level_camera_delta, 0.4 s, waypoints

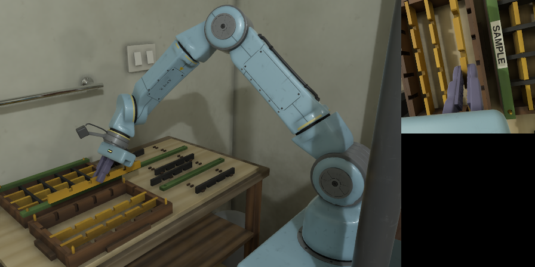R -265 396 804, -42 79 -45, -74 0 67, 7. Base. Camera 500, 0 33 94, 100 1 0

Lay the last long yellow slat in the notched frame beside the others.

R492528461500500500493 B500500500
